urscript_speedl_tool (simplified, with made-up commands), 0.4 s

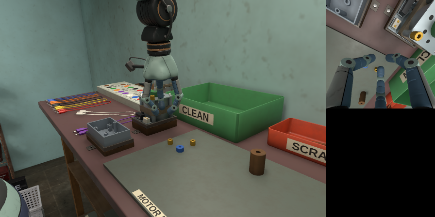R -11 198 601, 1 100 9, 80 -6 59, 27, tips 0 -22 147, 18 11 147, -18 11 147. Base. Camera 300, -1 31 95, 100 5 0

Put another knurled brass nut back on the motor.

speedl(in_tool([-0.090, -0.025, 0.108, 0.18, -0.10, -1.07]), a=5)
rq_move(208)
set_thumb([0.000, 0.000, 0.000])
set_index([0.000, 0.000, 0.000])
set_middle([0.000, 0.000, 0.000])
set_base([0.000, 0.000, 0.000])
